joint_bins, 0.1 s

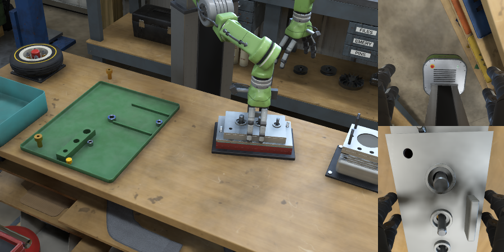R joints 8 6 56 34 140 118 -9, 565 -269 70, 0 -1 -100, -78 63 0, 124, tips 18 -70 147, 18 70 147, -18 70 147, -18 -70 147. L joints -26 -39 84 64 126 141 -118, 386 47 134, 0 0 -100, 0 -100 0, 126, tips 18 74 147, 18 -74 147, -18 -74 147, -18 74 147. Torso joints 777. Base. Camera 1491 -1130 984, -67 44 -60, 54 84 2

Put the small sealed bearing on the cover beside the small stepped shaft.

128 126 133 128 125 133 125 250 128 128 128 128 128 128 128 128 128 128 128 128 128 128 128 128 128 128 128 255 128 128 128 128 128 128 128 128 128 128 128 128 128 128 128 128
